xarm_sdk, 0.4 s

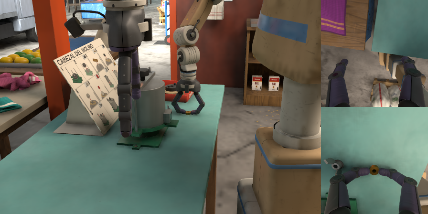R 270 -438 -2, 0 0 -100, -98 20 0, 18, tips 0 -18 130, 0 16 130. L 392 338 329, 0 0 -100, 0 -100 0, 126, tips 0 75 146, 0 -74 147. Base. Camera 327 846 522, 4 -93 -36, -100 -3 -3
right.set_servo_cartesian([270.1, -437.8, -2.1, -179.9, -0.1, -101.4])
right.set_gripper_position(122)
right.move_thumb(0.0, -18.3, 129.6)
right.move_index(0.0, 16.5, 130.1)
left.set_servo_cartesian([392.1, 338.2, 328.6, 180.0, 0.1, 0.0])
left.set_gripper_position(850)
left.move_thumb(0.0, 74.6, 146.0)
left.move_index(0.0, -74.0, 146.6)
base.move(0.0, 0.0, 0.0)

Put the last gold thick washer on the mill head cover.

right.set_servo_cartesian([270.0, -438.1, -2.9, -180.0, -0.1, -101.4])
right.set_gripper_position(2)
right.move_thumb(0.0, -9.1, 124.3)
right.move_index(0.0, 1.7, 122.0)
left.set_servo_cartesian([392.1, 337.9, 328.6, 180.0, 0.1, 0.0])
